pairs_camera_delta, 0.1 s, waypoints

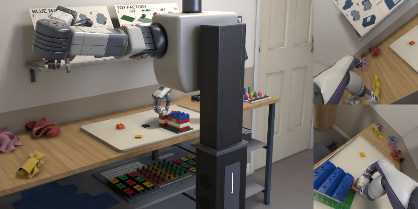R 31 35 1982, 4 96 26, -79 19 -58, 25, tips 14 24 124, 23 64 125, 5 65 124, -10 43 56, -22 42 51. L -368 -143 1514, 3 96 27, 59 20 -78, 96, tips 15 12 123, 21 -106 124, 4 -106 125, -13 -107 122, -28 -104 102. Base. Camera 658, -3 -96 -27

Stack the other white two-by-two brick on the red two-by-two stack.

R: position x=+0 y=+14 z=+4 rotation rx=-0.1 ry=-0.8 rz=-0.5 grip=-14 thumb thumb_x=+5 thumb_y=+36 thumb_z=-14 index index_x=-2 index_y=-17 index_z=-6 middle middle_x=+0 middle_y=-16 middle_z=-7 ring ring_x=+0 ring_y=-1 ring_z=+0 little little_x=+0 little_y=+0 little_z=+1 | L: position x=+0 y=+0 z=+1 | base forward=+0 left=+0 turn_left=+0.0
